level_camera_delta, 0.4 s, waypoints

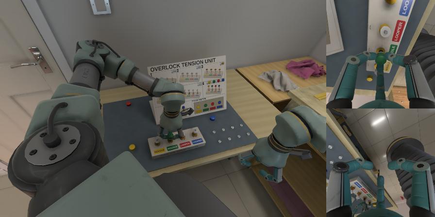R 322 527 219, 0 100 0, -64 0 -76, 36, tips 0 -26 132, 23 13 133, -23 13 133. L 31 575 379, 0 100 0, 82 0 -58, 19, tips 0 18 145, 15 -9 145, -15 -9 145. Base. Head 47 46. Camera 664, 0 73 69, 100 0 0

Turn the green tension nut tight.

R500500500500500500500t500500500i500499500m500500500 L500502500500609500486t500477487i475518481m526518480 B500500499
